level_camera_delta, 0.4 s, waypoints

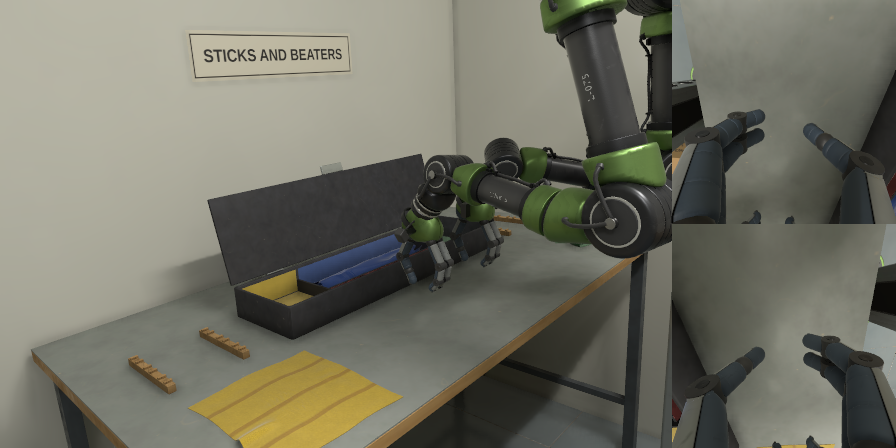R 290 387 1174, 0 100 -1, 69 0 -73, 41, tips 0 -30 146, 12 28 146, -12 29 147. L 152 386 1044, 0 100 0, -69 0 72, 42, tips 0 30 145, 12 -29 147, -12 -29 146. Base. Camera 1295, -2 24 97, 100 8 0

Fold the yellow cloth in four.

R500500500500500500501t500500500i500500500m500500500 L500500500500500500499t500500500i500500500m500500500 B500545500
